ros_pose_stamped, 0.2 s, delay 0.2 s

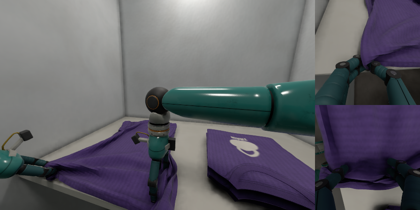R 473 29 21, 0 0 -100, 99 -16 0, 86, tips 0 -52 146, 12 51 147, -12 51 147. L 464 378 28, 66 -20 -72, -28 -96 1, 0, tips 0 5 146, 12 -4 148, -12 -6 147. Base. Head 5 10. Camera 201 8 292, 98 9 -17, 9 -100 0
right_pose: {position: {x: 0.4727, y: 0.0285, z: 0.0207}, orientation: {x: -0.761, y: -0.649, z: -0.001, w: 0.001}}
right_gripper: {position: 0.0862}
right_thumb: {thumb_x: 0.0000, thumb_y: -0.0520, thumb_z: 0.1458}
right_index: {index_x: 0.0115, index_y: 0.0512, index_z: 0.1468}
right_middle: {middle_x: -0.0115, middle_y: 0.0514, middle_z: 0.1468}
left_pose: {position: {x: 0.4637, y: 0.3779, z: 0.0282}, orientation: {x: 0.918, y: -0.132, z: 0.369, w: 0.057}}
left_gripper: {position: 0.0000}
left_thumb: {thumb_x: 0.0000, thumb_y: 0.0047, thumb_z: 0.1463}
left_index: {index_x: 0.0115, index_y: -0.0041, index_z: 0.1477}
left_middle: {middle_x: -0.0115, middle_y: -0.0061, middle_z: 0.1470}
base: {forward: 0.0000, left: 0.0000, turn_left: 0.000}
head: {pan: 0.088, tilt: 0.175}

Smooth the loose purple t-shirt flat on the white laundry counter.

right_pose: {position: {x: 0.4710, y: 0.0176, z: 0.0207}, orientation: {x: -0.761, y: -0.649, z: 0.000, w: 0.001}}
right_gripper: {position: 0.0866}
right_index: {index_x: 0.0115, index_y: 0.0516, index_z: 0.1468}
right_middle: {middle_x: -0.0115, middle_y: 0.0509, middle_z: 0.1468}
left_pose: {position: {x: 0.4637, y: 0.3780, z: 0.0281}, orientation: {x: 0.918, y: -0.132, z: 0.369, w: 0.056}}
left_thumb: {thumb_x: 0.0000, thumb_y: -0.0289, thumb_z: 0.1226}
left_index: {index_x: 0.0115, index_y: 0.0233, index_z: 0.1310}
left_middle: {middle_x: -0.0115, middle_y: 0.0203, middle_z: 0.1317}
base: {forward: -0.0002, left: 0.0000, turn_left: 0.000}
head: {pan: 0.088, tilt: 0.173}
